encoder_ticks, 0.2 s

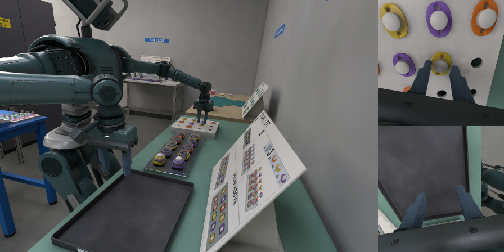R joints 107 103 -110 130 -90 86 -51, 282 -395 131, 2 11 -99, -98 21 0, 50. L joints 85 49 -100 76 -90 76 -89, 533 337 58, 0 1 -100, 89 -45 -1, 32. Torso joints 439. Base. Camera 468 -856 414, -1 95 -31, 100 3 7
3261,3224,796,3522,1019,3021,1465,50,3013,2609,909,2917,1021,2912,1032,32,439,0,0,2048

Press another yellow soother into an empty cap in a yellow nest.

3261,3224,796,3521,1019,3021,1465,50,3006,2607,908,2915,1018,2905,1033,12,439,0,0,2048
